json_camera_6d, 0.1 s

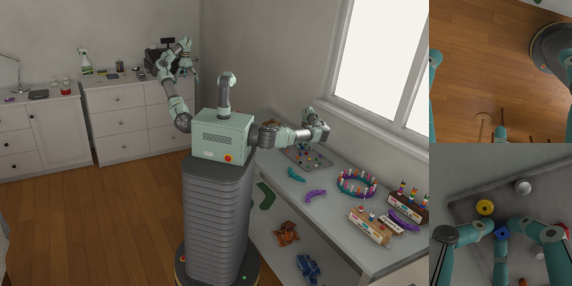R 581 23 2078, -2 87 49, -39 45 -81, 20, tips 0 -18 147, 16 9 147, -16 9 147. L -186 -414 2058, -2 87 49, 94 18 -29, 142, tips 0 82 147, 71 -41 147, -71 -41 147. Base. Camera 1044, 2 -87 -49
{"right": {"position": [0.581, 0.023, 2.078], "rotation": [0.921, 0.204, -0.332, -0.389, 0.447, -0.806], "gripper": 0.020, "thumb": [0.000, -0.018, 0.147], "index": [0.016, 0.009, 0.147], "middle": [-0.016, 0.009, 0.147]}, "left": {"position": [-0.186, -0.414, 2.058], "rotation": [0.340, -0.452, 0.825, 0.940, 0.179, -0.289], "gripper": 0.142, "thumb": [0.000, 0.082, 0.147], "index": [0.071, -0.041, 0.147], "middle": [-0.071, -0.041, 0.147]}, "base": [0.000, 0.000, 0.000]}

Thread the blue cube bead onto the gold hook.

{"right": {"position": [0.581, 0.023, 2.078], "rotation": [0.921, 0.204, -0.332, -0.389, 0.446, -0.806], "gripper": 0.002, "thumb": [0.000, -0.013, 0.147], "index": [0.010, 0.006, 0.147], "middle": [-0.010, 0.006, 0.147]}, "left": {"position": [-0.186, -0.414, 2.058], "rotation": [0.340, -0.452, 0.825, 0.940, 0.180, -0.288], "gripper": 0.142, "thumb": [0.000, 0.082, 0.147], "index": [0.071, -0.041, 0.147], "middle": [-0.071, -0.041, 0.147]}, "base": [0.000, 0.000, 0.000]}
